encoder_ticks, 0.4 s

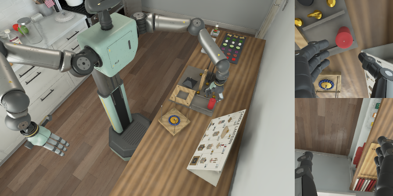R joints 40 139 -50 121 -71 30 67, 202 -593 424, 1 0 -100, 91 41 1, 126, tips 0 -75 145, 23 74 147, 0 74 147, -23 74 147. L joints 93 32 -124 63 -61 16 -70, 636 326 151, 0 0 -100, 96 -26 0, 59, tips 0 39 145, 23 -38 147, 0 -38 146, -23 -37 147. Torso joints 930. Base. Camera 792 -538 1188, -41 45 -80, 78 62 -6
2503,3624,1482,3425,1240,2393,2809,126,0,-75,145,23,74,147,0,74,147,-23,74,147,3101,2408,639,2766,1353,2232,1249,59,0,39,145,23,-38,147,0,-38,146,-23,-37,147,930,0,0,2048

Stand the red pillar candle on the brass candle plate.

2503,3624,1482,3425,1240,2393,2809,126,0,-75,145,23,74,147,0,74,147,-23,74,147,3090,2397,629,2725,1363,2247,1227,60,0,40,145,23,-38,146,0,-37,147,-23,-38,147,929,0,0,2048
